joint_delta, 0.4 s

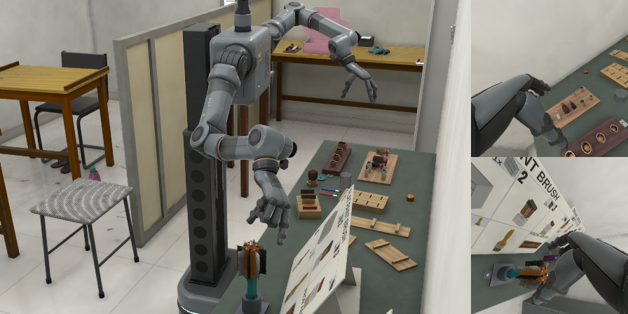R joints -7 47 38 86 14 -73 1, 331 -805 230, -30 -34 -89, 75 -67 1, 67, tips 17 -10 123, 29 102 125, 6 44 75, -13 40 66. L joints 60 100 -63 126 -99 43 -137, 472 192 284, -3 -16 -99, -98 18 0, 96, tips 17 13 122, 29 -106 123, 6 -107 125, -18 -107 121. Torso joints 719. Base. Camera 583 -1856 885, -27 88 -39, 96 29 -1

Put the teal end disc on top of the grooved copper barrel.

R443476506679542408437473t500519492i498480490m500500500r500500500 L500499500500500500500500 B500500500
